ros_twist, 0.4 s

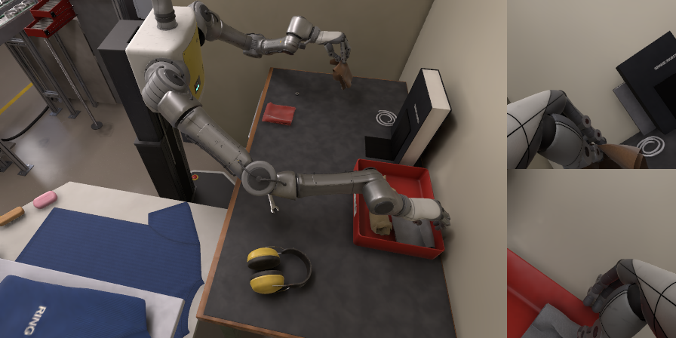R 916 -460 1004, 46 3 -89, 89 -5 45, 27, tips 15 29 134, 25 72 136, 7 72 136, -11 74 131. L 702 214 1140, 56 -11 -82, -82 8 -57, 0, tips 17 -41 135, 29 -52 135, 7 -55 136, -11 -51 132. Base. Camera 420 -940 1820, -6 62 -78, 100 8 -1

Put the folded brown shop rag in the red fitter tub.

right_twist: {linear: {x: 0.000, y: -0.001, z: 0.024}, angular: {x: 0.01, y: 0.02, z: 0.00}}
right_gripper: {position: 0.027}
right_thumb: {thumb_x: 0.000, thumb_y: 0.000, thumb_z: 0.000}
right_index: {index_x: 0.000, index_y: 0.000, index_z: 0.000}
right_middle: {middle_x: 0.000, middle_y: 0.000, middle_z: 0.000}
right_ring: {ring_x: 0.000, ring_y: 0.000, ring_z: 0.000}
left_twist: {linear: {x: 0.000, y: 0.000, z: 0.000}, angular: {x: 0.00, y: 0.00, z: 0.00}}
left_gripper: {position: 0.000}
left_thumb: {thumb_x: 0.000, thumb_y: 0.000, thumb_z: 0.000}
left_index: {index_x: 0.000, index_y: 0.000, index_z: 0.000}
left_middle: {middle_x: 0.000, middle_y: 0.000, middle_z: 0.000}
left_ring: {ring_x: 0.000, ring_y: 0.000, ring_z: 0.000}
cmd_vel: {linear: {x: 0.000, y: 0.000}, angular: {z: 0.000}}
